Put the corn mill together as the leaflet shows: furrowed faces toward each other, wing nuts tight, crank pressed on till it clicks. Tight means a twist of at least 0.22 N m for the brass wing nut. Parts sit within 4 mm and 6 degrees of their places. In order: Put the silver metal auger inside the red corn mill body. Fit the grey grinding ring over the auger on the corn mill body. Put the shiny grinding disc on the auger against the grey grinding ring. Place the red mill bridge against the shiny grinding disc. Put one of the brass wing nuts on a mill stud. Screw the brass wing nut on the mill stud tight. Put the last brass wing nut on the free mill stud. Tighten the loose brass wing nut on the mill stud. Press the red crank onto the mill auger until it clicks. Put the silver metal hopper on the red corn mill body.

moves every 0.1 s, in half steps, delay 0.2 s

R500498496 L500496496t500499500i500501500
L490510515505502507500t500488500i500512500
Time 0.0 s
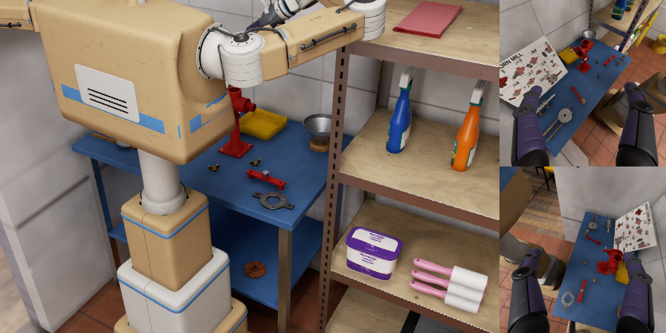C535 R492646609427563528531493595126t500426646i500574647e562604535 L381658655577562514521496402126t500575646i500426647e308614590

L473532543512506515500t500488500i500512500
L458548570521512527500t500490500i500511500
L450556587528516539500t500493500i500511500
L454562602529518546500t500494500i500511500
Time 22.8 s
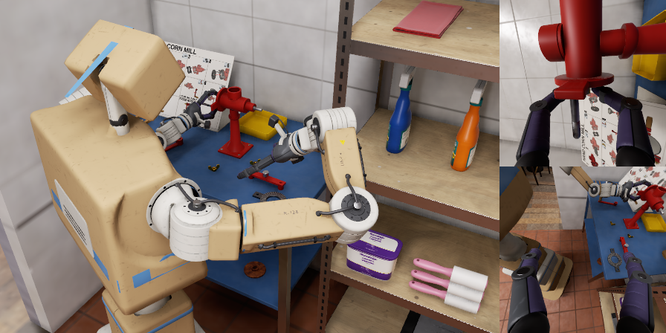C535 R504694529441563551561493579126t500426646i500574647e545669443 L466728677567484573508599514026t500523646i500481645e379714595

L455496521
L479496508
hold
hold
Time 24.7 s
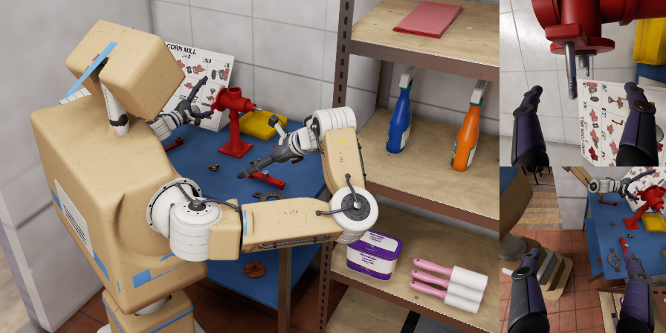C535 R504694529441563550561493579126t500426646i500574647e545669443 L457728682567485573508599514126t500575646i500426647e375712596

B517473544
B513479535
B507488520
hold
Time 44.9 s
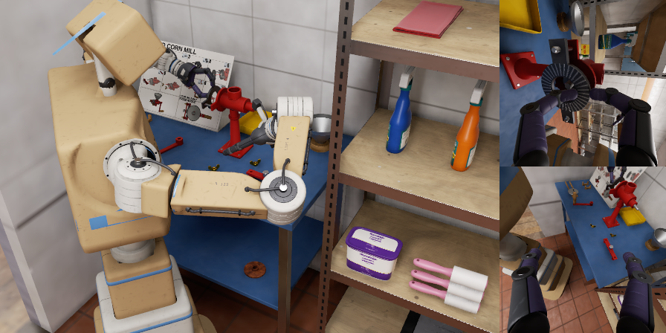C535 R497694551457563565580493560126t500426646i500574647e513669457 L463721681582532453528405485017t500518629i500485631e372669665

L488514501487500474500t500503500i500496500
L494520497483500468500t500505500i500494500
L496522496481500468500
L497522494482500466500t500505501i500495500
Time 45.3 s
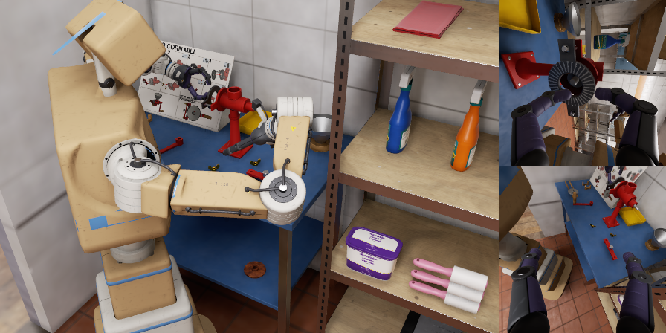C535 R497694551457563565580493560126t500426646i500574647e513669457 L459722683585522452520402490034t500526630i500475630e373677664

L501520492483502468500t500503500
L510512487488502479500t500502500
L520502482495500489500
L522498482i500499500
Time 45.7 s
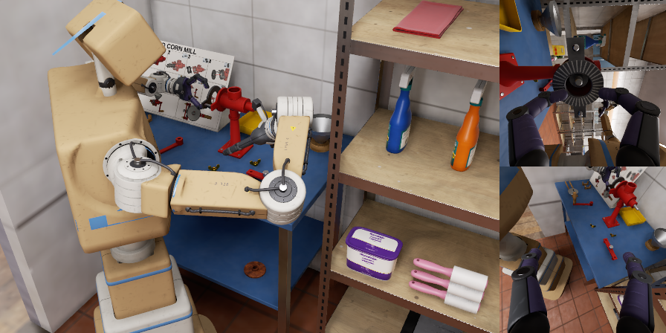C535 R497694551457563565580493560126t500426646i500574647e513669457 L459727683587495450496400503044t500531630i500470631e380698659

L522496482
L513496487
hold
hold
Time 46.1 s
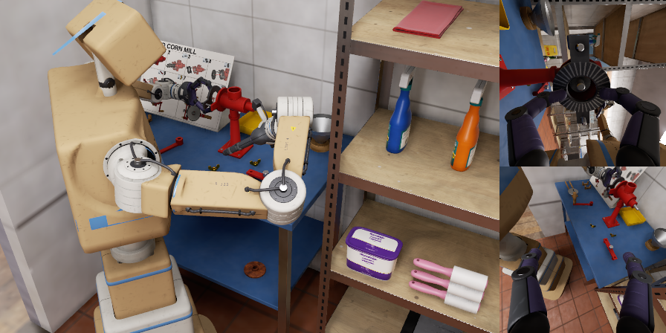C535 R497694551457563565580493560126t500426646i500574647e513669457 L463728680586489450491401505046t500532630i500469630e383701658

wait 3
L498494498
hold
L500496498
hold
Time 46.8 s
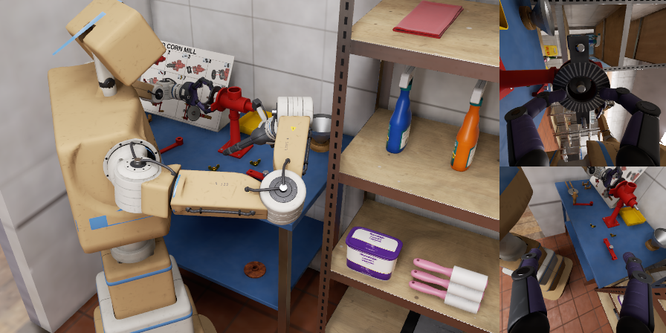C535 R497694551457563565580493560126t500426646i500574647e513669457 L464728679586490450491401505046t500532630i500469630e383701658

L498496496
L499496494500500502500
L509494491503500506500
L518494486507500511500
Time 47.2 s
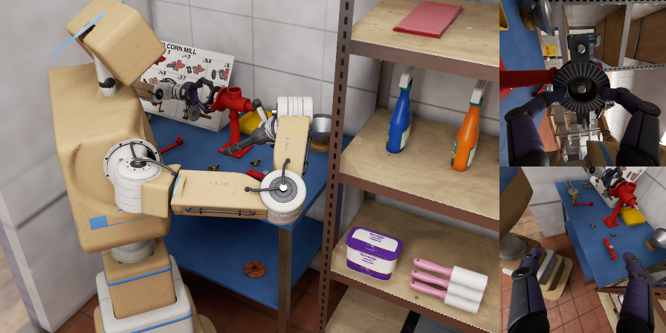C535 R497694551457563565580493560126t500426646i500574647e513669457 L464728679586490450491401505046t500532630i500469630e383701658

L520496484507500511500
L516496486507500511500
L507496491
L501496494
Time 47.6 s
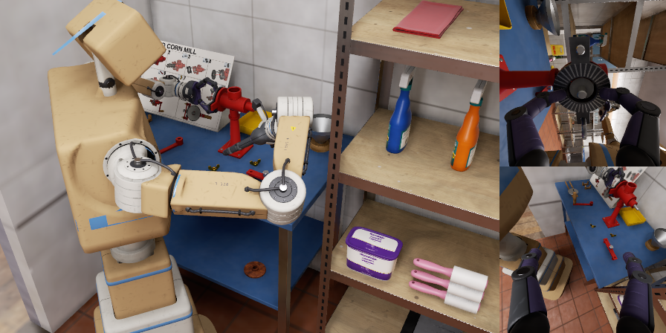C535 R497694551457563565580493560126t500426646i500574647e513669457 L468728677586498450498400501046t500532630i500469630e381697660

hold
hold
L472496503
L444496512
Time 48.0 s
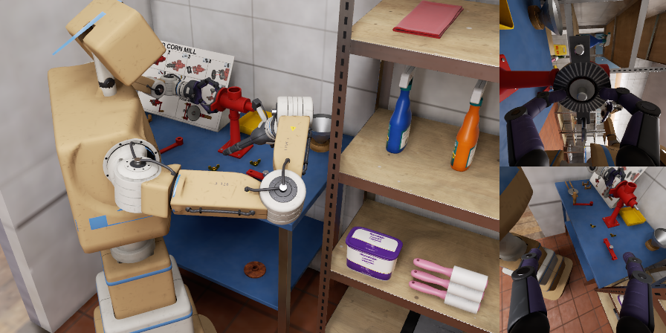C535 R497694551457563565580493560126t500426646i500574647e513669457 L469728677587500450500400500046t500532630i500469630e381695661

L434496515
L438496513
L459496507
L482496500
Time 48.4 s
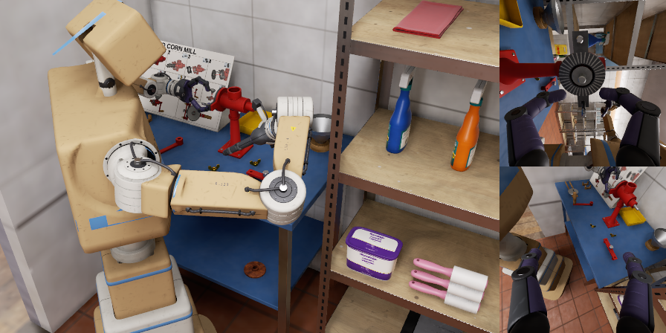C535 R497694551457563565580493560126t500426646i500574647e513669457 L458728680587501450501400500046t500532630i500469630e376695660

hold
hold
hold
hold
Lt500505506i500495506
